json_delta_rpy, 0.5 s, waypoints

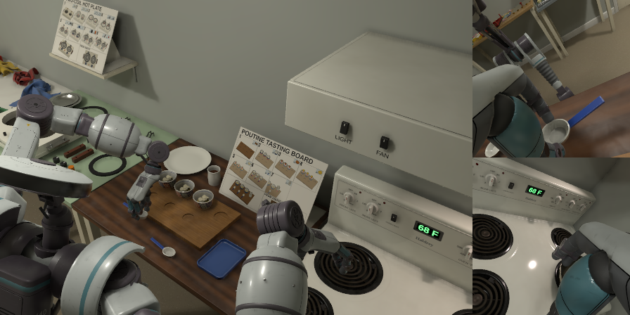R 341 -638 327, -1 0 -100, 63 -78 0, 119, tips 21 -14 152, 30 130 154, 6 130 155. L 562 91 75, 0 0 -100, 100 -8 0, 19, tips 21 -30 153, 22 -85 155, 9 -55 79. Camera -456 -780 1248, 74 34 -58, 41 -91 -1

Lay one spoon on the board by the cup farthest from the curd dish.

{"right": {"position": {"x": -0.1, "y": -0.3, "z": 0.1}, "thumb": {"thumb_x": -0.1, "thumb_y": 0.1, "thumb_z": 0.0}, "index": {"index_x": 0.0, "index_y": -0.1, "index_z": 0.0}}, "left": {"position": {"x": 79.4, "y": 28.3, "z": -1.1}, "rotation": {"roll": 0.0, "pitch": -0.2, "yaw": 42.1}, "grip": 0.03, "thumb": {"thumb_x": 1.3, "thumb_y": -7.2, "thumb_z": -1.8}, "index": {"index_x": 0.9, "index_y": 6.9, "index_z": -1.4}, "middle": {"middle_x": 0.0, "middle_y": 0.5, "middle_z": 0.7}}}
